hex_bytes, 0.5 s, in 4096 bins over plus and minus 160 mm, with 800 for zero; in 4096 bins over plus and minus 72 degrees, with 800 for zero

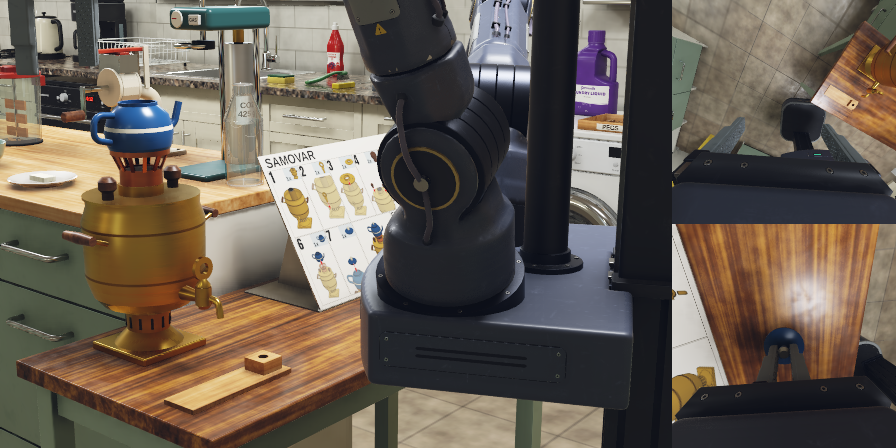R 222 538 1836, 0 100 0, 77 0 -64, 16. L -288 75 1059, 0 100 0, 27 0 96, 110. Base. Camera 1289, 0 23 97, 100 0 0

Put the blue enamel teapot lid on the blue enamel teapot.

7247E64487FD7FE800FFF7FC7FD7FF800800800000800800800
